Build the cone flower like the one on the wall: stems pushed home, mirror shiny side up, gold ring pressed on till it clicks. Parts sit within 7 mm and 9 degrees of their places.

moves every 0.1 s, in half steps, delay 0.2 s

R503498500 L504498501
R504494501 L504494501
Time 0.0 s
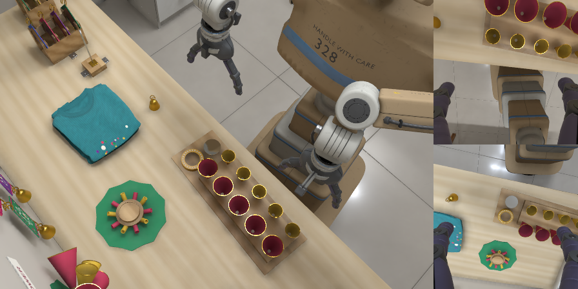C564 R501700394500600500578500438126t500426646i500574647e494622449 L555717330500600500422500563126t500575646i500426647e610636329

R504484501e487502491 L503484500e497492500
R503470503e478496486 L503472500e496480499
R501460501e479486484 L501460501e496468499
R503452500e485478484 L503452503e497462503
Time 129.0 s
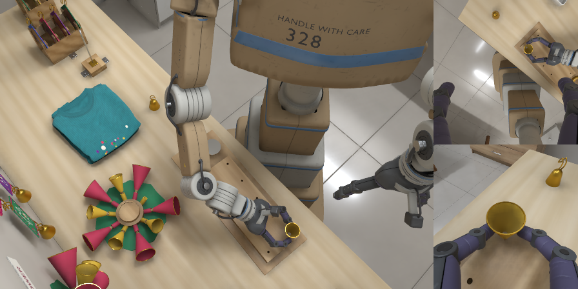C564 R552771315579557477472500404024t500479646i500520646e486700375 L577678309500600500400500510126t500575646i500426647e623599337

Rt500502499i500498499
Rt500502499i500496499
hold
R500490503t500504499i500495499
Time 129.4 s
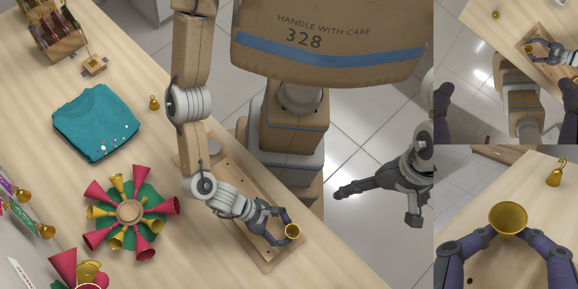C564 R552771315579557477472500404018t500483646i500518647e486700375 L577678309500600500400500510126t500575646i500426647e623599337

R500482503
R503474503
R503468503
R500470503
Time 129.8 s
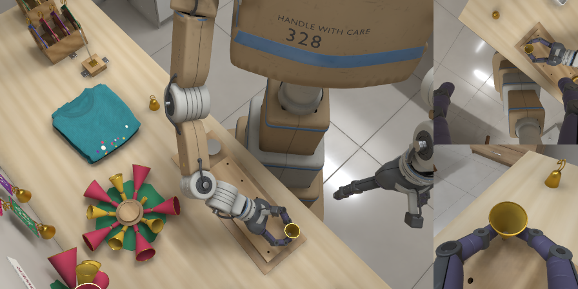C564 R552770315579557477472500404016t500484646i500517646e485701376 L577678309500600500400500510126t500575646i500426647e623599337

R500476503
R500486503
hold
Ri500494498
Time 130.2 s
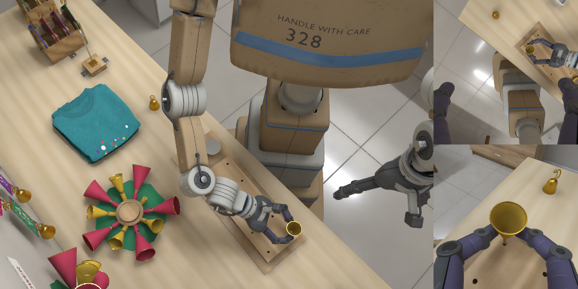C564 R552765315578558477472500404016t500484646i500517646e483702379 L577678309500600500400500510126t500575646i500426647e623599337

hold
R501494501
R501490501t500504499
R499486504497498500500
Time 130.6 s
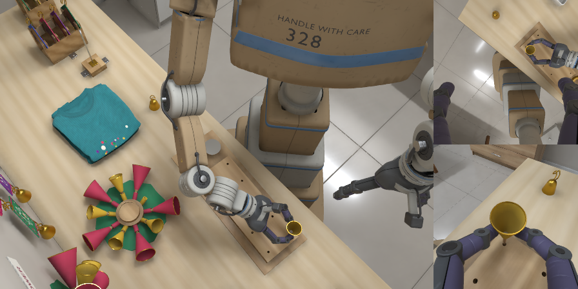C564 R552764315579557477472500404015t500484646i500516646e483702379 L577678309500600500400500510126t500575646i500426647e623599337

R489482512489492503500i500494498
R476478518481486507500
R451478534475482507500
R427478545472478507500i500493498
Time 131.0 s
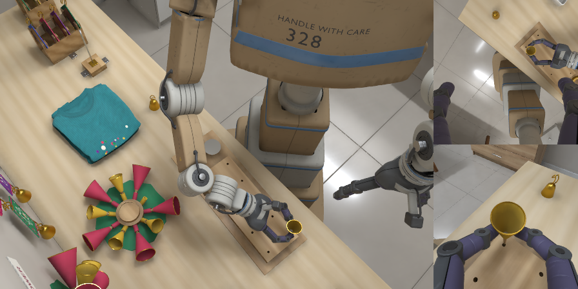C564 R551761315579557477474496403015t500485646i500516646e481703381 L577678309500600500400500510126t500575646i500426647e623599337

R407480556474478511500t500505498
R393482563475478516500
R389486564478478521500
R389488561481480524500
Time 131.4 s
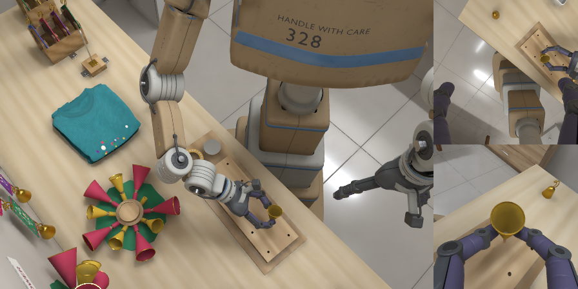C564 R536757324578559477490476404014t500485646i500515646e467702391 L577678309500600500400500510126t500575646i500426647e623599337

R386490559486480528500
R383492556487478529500
R381496552489476533500
R384502546492478536500
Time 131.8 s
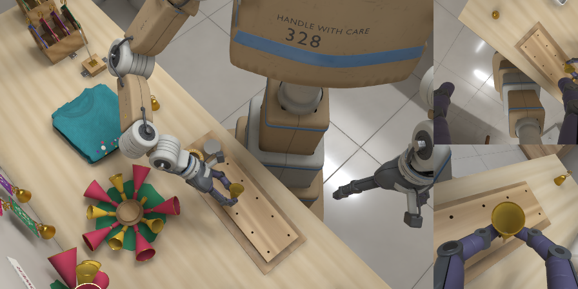C564 R514755336571567479507463407013t500485646i500515646e449695403 L577678309500600500400500510126t500575646i500426647e623599337

R380508538495476539500
R380514529498474541500
R390522515501478541500
R408530504504484541500
